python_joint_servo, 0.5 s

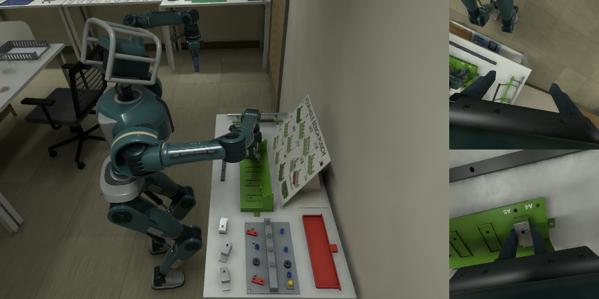R joints 94 12 -108 80 -83 74 -101, 488 -14 50, 0 0 -100, 21 98 0, 27. L joints 4 124 27 115 134 -99 36, 304 321 356, 0 0 -100, 0 100 0, 110. Torso joints 328. Base. Camera 217 -1004 1007, 11 73 -67, 98 -19 -4
right.servo_j([1.640, 0.202, -1.883, 1.399, -1.445, 1.290, -1.764])
right.gripper.move(0.027)
left.servo_j([0.061, 2.164, 0.466, 2.006, 2.338, -1.723, 0.623])
left.gripper.move(0.110)
torso.move(0.328)
base.move(0.000, 0.000, 0.000)

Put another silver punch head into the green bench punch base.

right.servo_j([1.672, 0.210, -1.861, 1.411, -1.422, 1.323, -1.764])
right.gripper.move(0.034)
left.servo_j([0.062, 2.164, 0.465, 2.007, 2.337, -1.723, 0.624])
